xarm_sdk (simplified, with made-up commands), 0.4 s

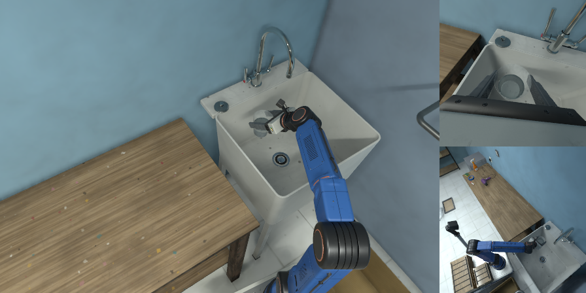R 891 -207 350, 72 21 -66, 29 -96 1, 83. Camera 117 361 1511, 51 -25 -82, -42 -91 2
arm.set_servo_cartesian([890.8, -206.8, 349.5, 179.1, -48.5, 17.3])
arm.set_gripper_position(553)

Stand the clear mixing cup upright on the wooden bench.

arm.set_servo_cartesian([858.3, -133.1, 413.5, 179.3, -48.6, 22.2])
arm.set_gripper_position(545)
